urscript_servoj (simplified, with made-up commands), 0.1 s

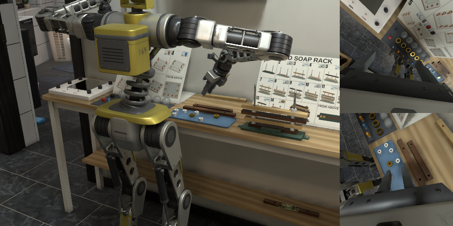R joints 61 75 -91 133 -105 42 -19, 310 -159 130, 15 54 -83, 97 -26 0, 28. L joints 109 88 -90 120 -80 105 -117, 320 380 315, 0 0 -100, 48 -88 0, 110. Torso joints 461. Base. Camera -1189 -851 670, 80 47 -36, 50 -87 -4
right: servoj([1.0686, 1.3107, -1.5922, 2.3250, -1.8334, 0.7268, -0.3328])
right: rq_move(190)
left: servoj([1.8945, 1.5308, -1.5781, 2.1017, -1.3938, 1.8386, -2.0482])
left: rq_move(0)
set_torso([0.461])
set_base([0.000, 0.000, 0.0000])

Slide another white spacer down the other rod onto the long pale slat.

right: servoj([1.0118, 1.1161, -1.5944, 2.2951, -2.0670, 0.7592, -0.0824])
left: servoj([1.8938, 1.5312, -1.5787, 2.1015, -1.3940, 1.8376, -2.0489])
